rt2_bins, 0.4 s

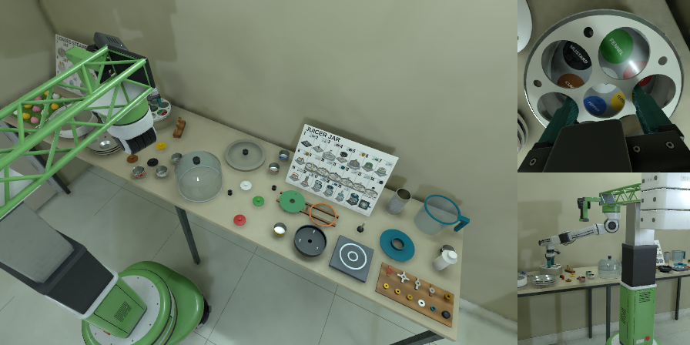R 788 403 894, 0 0 -100, 86 -51 0, 78. Base. Camera -126 -640 1977, 57 24 -79, 43 -90 4

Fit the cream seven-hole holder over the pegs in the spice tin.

0 128 128 100 128 128 128 76 128 128 128
